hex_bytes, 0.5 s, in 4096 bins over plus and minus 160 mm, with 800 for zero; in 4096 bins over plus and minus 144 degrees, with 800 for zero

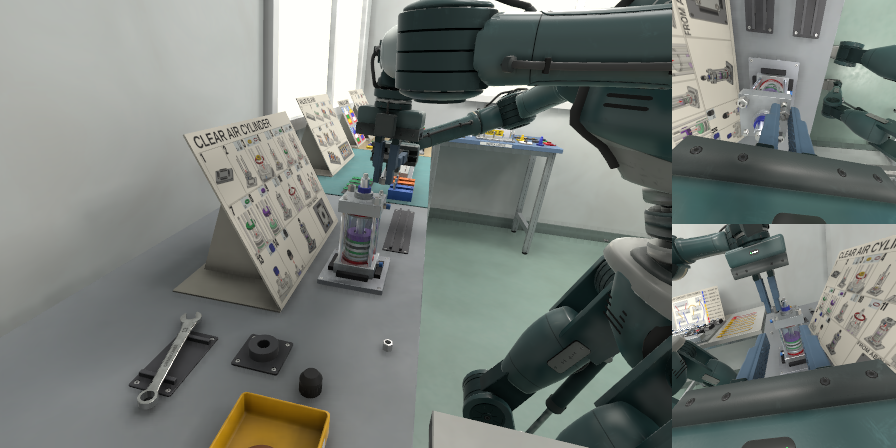R 127 176 856, -32 1 -95, -95 0 32, 40. L 100 174 694, -1 100 0, 93 1 -36, 12. Base. Camera 1143, 3 37 93, 100 -7 0

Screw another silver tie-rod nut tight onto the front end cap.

800800800800800800A218038058AF7FF7FF7E6FEE800800800
